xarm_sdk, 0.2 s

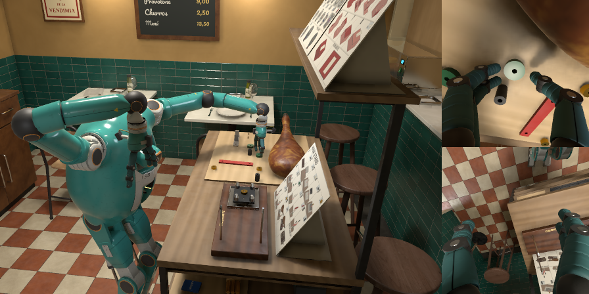R 301 -321 1194, 0 0 -100, 0 100 0, 126, tips 0 -75 146, 12 74 147, -12 74 147. L 522 524 924, 0 -1 -100, 45 -89 1, 45, tips 0 32 146, 12 -30 146, -12 -30 147. Base. Camera 861 -1221 1767, -28 86 -42, 95 31 1
right.set_servo_cartesian([301.1, -320.7, 1193.7, -179.8, 0.0, -179.9])
right.set_gripper_position(850)
right.move_thumb(0.0, -74.9, 145.6)
right.move_index(11.5, 73.6, 146.7)
right.move_middle(-11.5, 73.6, 146.7)
left.set_servo_cartesian([521.9, 524.1, 924.5, 179.5, 0.0, 26.6])
left.set_gripper_position(302)
left.move_thumb(0.0, 31.6, 145.6)
left.move_index(11.5, -30.4, 146.5)
left.move_middle(-11.5, -30.0, 146.8)
base.move(0.0, 0.0, 0.0)

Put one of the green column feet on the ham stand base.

right.set_servo_cartesian([300.7, -320.8, 1193.9, -179.8, 0.0, -179.9])
left.set_servo_cartesian([522.2, 523.4, 909.5, 179.5, 0.0, 26.5])
left.set_gripper_position(309)
left.move_thumb(0.0, 32.2, 145.5)
left.move_index(11.5, -31.1, 146.4)
left.move_middle(-11.5, -30.6, 146.7)
